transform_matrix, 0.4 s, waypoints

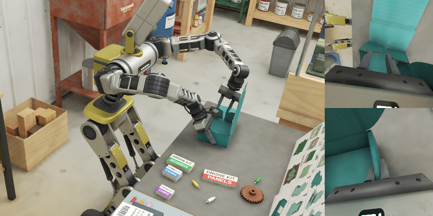R 506 -52 21, 59 5 -81, 9 -100 0, 9. L 473 154 72, -20 -13 -97, 98 4 -20, 39. Base. Camera 842 -1420 1020, -34 78 -53, 89 45 9
right matrix: 0.805 0.090 0.586 0.506 0.075 -0.996 0.051 -0.052 0.588 0.003 -0.809 0.021; gripper: 0.009
left matrix: -0.063 0.978 -0.196 0.473 0.991 0.038 -0.126 0.154 -0.116 -0.203 -0.972 0.072; gripper: 0.039
base: 0.000 0.000 0.000

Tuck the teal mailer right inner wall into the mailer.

right matrix: 0.806 0.082 0.586 0.506 0.068 -0.997 0.046 -0.052 0.588 0.003 -0.809 0.016; gripper: 0.006
left matrix: 0.122 0.987 -0.109 0.477 0.987 -0.132 -0.096 0.174 -0.109 -0.095 -0.989 0.097; gripper: 0.024
